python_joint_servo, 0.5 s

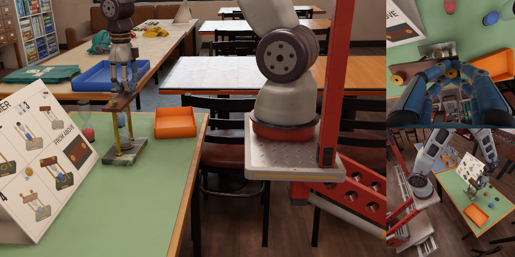R joints 23 29 110 0 41 78, 735 -200 985, 0 0 -100, -18 -98 0, 0, tips 19 -5 146, 18 7 146, -18 7 146, -18 -6 146. Torso joints 459. Base. Camera 369 938 1337, 12 -91 -39, -99 -12 -3
arm.servo_j([0.398, 0.500, 1.921, 0.002, 0.719, 1.353])
arm.gripper.move(0.000)
arm.move_thumb(0.019, -0.005, 0.146)
arm.move_index(0.018, 0.007, 0.146)
arm.move_middle(-0.018, 0.007, 0.146)
arm.move_ring(-0.018, -0.006, 0.146)
torso.move(0.459)
base.move(0.000, 0.000, 0.000)

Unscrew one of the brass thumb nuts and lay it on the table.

arm.servo_j([0.397, 0.500, 1.920, 0.003, 0.721, 0.123])
arm.move_thumb(0.019, 0.001, 0.144)
arm.move_index(0.018, -0.001, 0.143)
arm.move_middle(-0.018, 0.001, 0.143)
arm.move_ring(-0.018, 0.003, 0.143)
